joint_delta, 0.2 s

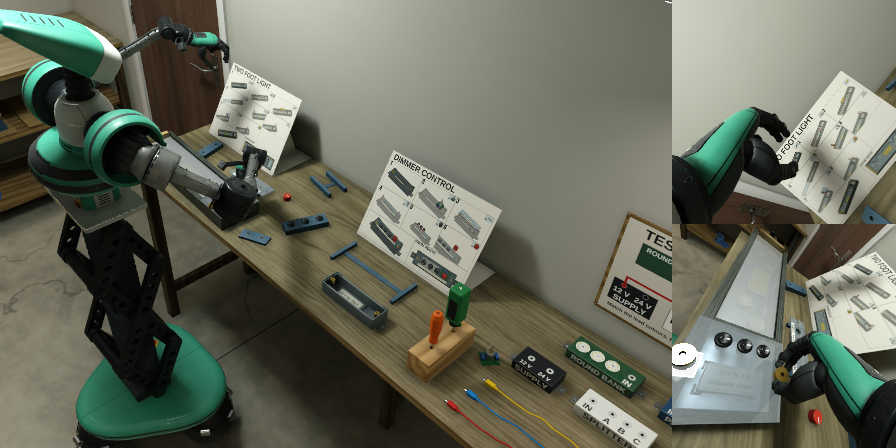R joints 51 42 -73 94 78 -47 -28, 446 -62 952, 0 1 -100, 34 94 0, 17, tips 15 28 125, 24 60 125, 6 62 125, -10 43 56, -22 42 51. L joints 52 54 -32 98 55 -62 6, 602 283 1250, 35 3 -94, -88 34 -32, 40, tips 15 -19 124, 23 -74 125, 6 -74 126, -10 -40 66, -22 -39 60. Torso joints 428. Base. Camera -537 -1594 2232, 53 58 -62, 74 -67 2

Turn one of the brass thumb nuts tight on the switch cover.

R495505498517451514572485t500514496i499496499m500493498r500499501l500500500 L501499499498500500499499t500500500i500500500m500500500r500500500l501500500 B500500500
